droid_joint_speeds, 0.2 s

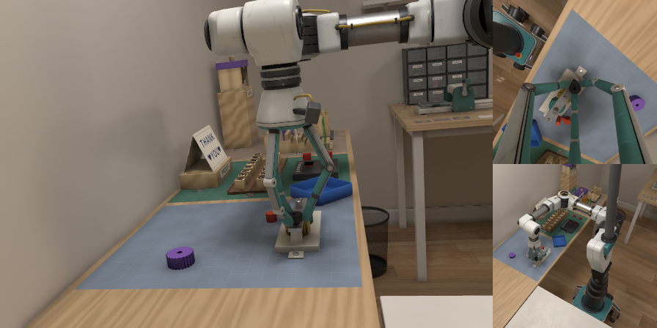R joints 98 5 -88 91 -90 92 -101, 440 151 58, 0 0 -100, 99 12 0, 20, tips 0 -16 199, 15 8 199, -14 8 199. Torso joints 249. Camera 339 812 311, 24 -94 -23, -97 -22 -12

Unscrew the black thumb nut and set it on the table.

[0.00, 0.01, 0.01, 0.01, -0.01, 0.00, -2.05, 0.97, 0.000, 0.000, 0.000, 0.000, 0.000, 0.000, 0.000, 0.000, 0.000, 0.000]
